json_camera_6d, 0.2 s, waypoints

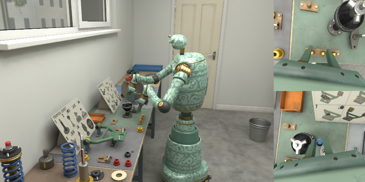R -94 65 2154, -43 88 20, -15 -29 95, 24. L 18 162 1985, -36 85 38, 29 -29 91, 47. Base. Camera 838, 0 -96 -29
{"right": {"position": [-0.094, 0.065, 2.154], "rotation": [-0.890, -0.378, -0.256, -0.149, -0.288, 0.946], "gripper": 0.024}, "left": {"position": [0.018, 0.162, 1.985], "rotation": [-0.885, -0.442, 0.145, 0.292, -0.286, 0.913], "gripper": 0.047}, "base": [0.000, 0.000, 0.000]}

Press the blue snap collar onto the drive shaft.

{"right": {"position": [-0.075, 0.050, 2.106], "rotation": [-0.873, -0.341, -0.349, -0.260, -0.280, 0.924], "gripper": 0.013}, "left": {"position": [0.047, 0.195, 1.967], "rotation": [-0.909, -0.413, 0.058, 0.190, -0.285, 0.939], "gripper": 0.047}, "base": [0.000, 0.000, 0.000]}
